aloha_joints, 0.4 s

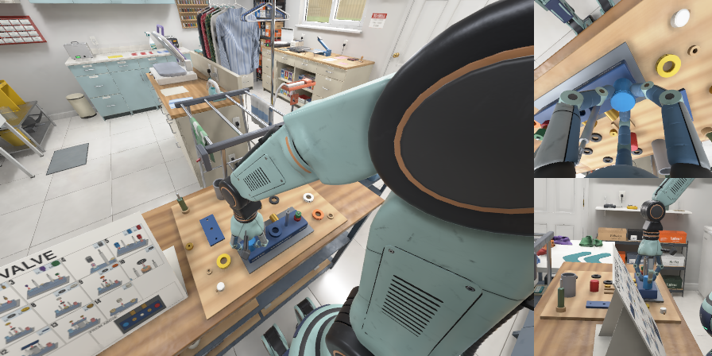R joints -12 -2 133 -3 40 -15, 296 65 98, 0 0 -100, 87 49 0, 28, tips 0 -22 145, 20 8 145, -18 14 145. Torso joints 243. Base. Camera 43 165 634, 60 -39 -69, -55 -84 0
[-0.211, -0.027, 2.322, -0.055, 0.691, -0.265, 0.20, 0.000, -0.022, 0.145, 0.020, 0.008, 0.145, -0.018, 0.014, 0.145, 0.243, 0.000, 0.000, 0.000]

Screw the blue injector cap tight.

[-0.213, -0.028, 2.322, -0.056, 0.691, -0.308, 0.24, 0.000, -0.026, 0.146, 0.022, 0.011, 0.146, -0.022, 0.015, 0.146, 0.243, 0.000, 0.000, 0.000]
